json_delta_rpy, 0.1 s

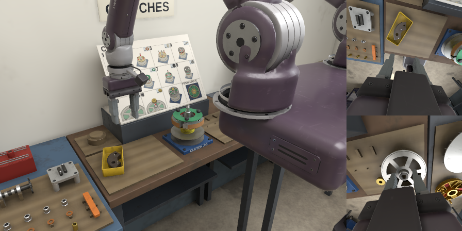R 474 -289 69, -1 0 -100, 0 -100 0, 44. L 439 262 195, -1 1 -100, 0 -100 -1, 52. Base. Camera -197 532 532, 74 -51 -44, -57 -82 -1

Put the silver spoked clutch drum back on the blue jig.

{"right": {"position": {"x": -0.1, "y": 0.1, "z": -1.5}}}
